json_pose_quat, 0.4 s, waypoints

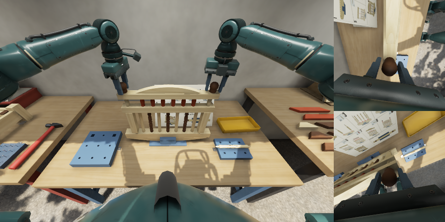R 549 -205 385, 0 1 -100, -22 -98 -1, 46. L 546 195 384, 1 0 -100, -99 17 0, 46. Base. Head 0 42. Camera 113 0 639, 75 0 -67, 0 -100 0
{"right": {"position": [0.549, -0.205, 0.385], "rotation": [0.003, -0.994, 0.111, 0.002], "gripper": 0.046}, "left": {"position": [0.546, 0.195, 0.384], "rotation": [0.003, -0.644, 0.765, -0.001], "gripper": 0.046}, "base": [0.000, 0.000, 0.000], "head": [0.004, 0.728]}

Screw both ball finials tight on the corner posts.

{"right": {"rotation": [0.003, -0.999, -0.040, -0.002]}, "left": {"rotation": [0.003, -0.750, 0.662, -0.001]}}
